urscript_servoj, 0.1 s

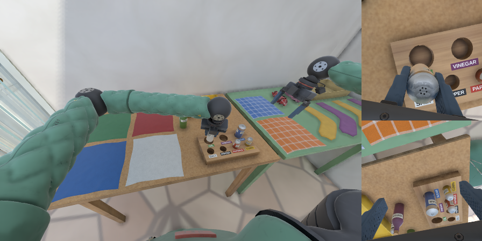R joints 77 100 -74 114 109 -87 -72, 522 -638 213, 2 29 -96, -100 5 0, 110. L joints 84 4 -91 116 -112 90 -94, 513 -262 118, 23 -12 -96, -43 -90 1, 35. Torso joints 624. Base. Head -12 42. Camera 141 -26 589, 72 -15 -68, -21 -98 0
servoj([1.3486, 1.7389, -1.2870, 1.9876, 1.9062, -1.5181, -1.2632]) # right
rq_move(0) # right
servoj([1.4641, 0.0749, -1.5881, 2.0302, -1.9511, 1.5705, -1.6330]) # left
rq_move(173) # left
set_torso([0.624])
set_base([0.000, 0.000, 0.0000])
set_head([-0.2096, 0.7338])

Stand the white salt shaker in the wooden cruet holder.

servoj([1.3466, 1.7388, -1.2900, 1.9881, 1.9042, -1.5135, -1.2641]) # right
servoj([1.4422, 0.0578, -1.5935, 2.0840, -1.9679, 1.6014, -1.5682]) # left
rq_move(185) # left
set_torso([0.626])
set_base([0.000, 0.000, -0.0001])
